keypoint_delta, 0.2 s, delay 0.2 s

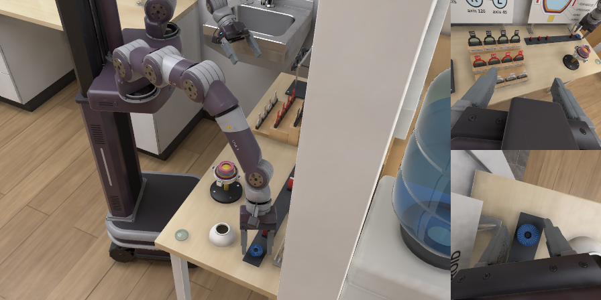R 78 1025 710, -1 93 -37, -100 0 2, 58. L 67 819 1368, 46 54 -70, -79 -11 -60, 94. Base. Camera 1062, 0 68 73, 100 1 0

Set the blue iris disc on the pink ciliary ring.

R499503501501499500501499500 L500500500500500501500500501 B500500500
